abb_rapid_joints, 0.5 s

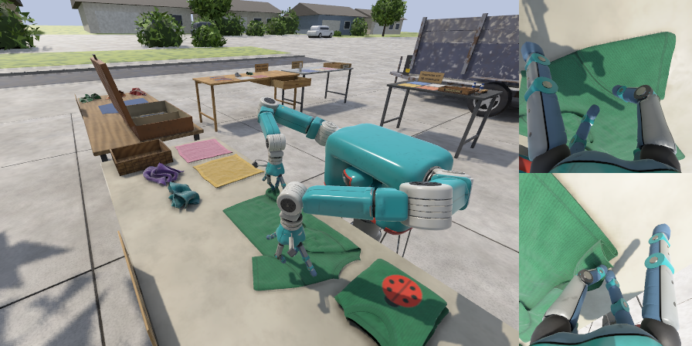R joints 103 74 -90 129 -78 76 66, 373 -232 50, 0 1 -100, -99 -13 0, 0, tips 0 -6 125, 82 0 119, 0 7 128, -75 0 122. L joints 109 42 -97 80 -68 77 67, 539 132 57, -1 0 -100, 98 22 -1, 31, tips 0 22 123, 94 0 111, 0 -22 123, -92 0 112. Torso joints 296. Base. Camera 862 562 640, -40 -78 -49, -89 46 -1
T_ROB_R: MoveAbsJ [102.7,73.8,-89.6,128.9,-78.1,75.6,66.5], vmax, fine, tool0;
T_ROB_R: g_MoveTo 0.0;
T_ROB_R: Set_thumb [0.0,-5.7,125.3];
T_ROB_R: Set_index [82.3,0.0,119.3];
T_ROB_R: Set_middle [0.0,6.7,128.0];
T_ROB_R: Set_ring [-75.3,0.0,121.7];
T_ROB_L: MoveAbsJ [109.0,42.2,-97.0,79.7,-67.8,77.0,67.2], vmax, fine, tool0;
T_ROB_L: g_MoveTo 30.6;
T_ROB_L: Set_thumb [0.0,22.1,122.8];
T_ROB_L: Set_index [94.0,0.0,110.6];
T_ROB_L: Set_middle [0.0,-21.9,122.8];
T_ROB_L: Set_ring [-92.1,0.0,112.2];
Set_torso [296.3];
Set_base [0.0,0.0,0.0];

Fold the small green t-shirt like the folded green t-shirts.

T_ROB_R: MoveAbsJ [106.5,78.8,-86.2,134.7,-72.5,78.8,68.2], vmax, fine, tool0;
T_ROB_R: Set_thumb [0.0,32.5,88.3];
T_ROB_R: Set_index [84.9,0.0,117.2];
T_ROB_R: Set_middle [0.0,-48.3,65.0];
T_ROB_R: Set_ring [-76.1,0.0,121.4];
T_ROB_L: g_MoveTo 30.9;
T_ROB_L: Set_thumb [0.0,22.2,122.8];
T_ROB_L: Set_index [96.5,0.0,108.1];
T_ROB_L: Set_middle [0.0,-22.2,123.0];
T_ROB_L: Set_ring [-95.6,0.0,108.8];
Set_base [0.1,0.0,0.0];
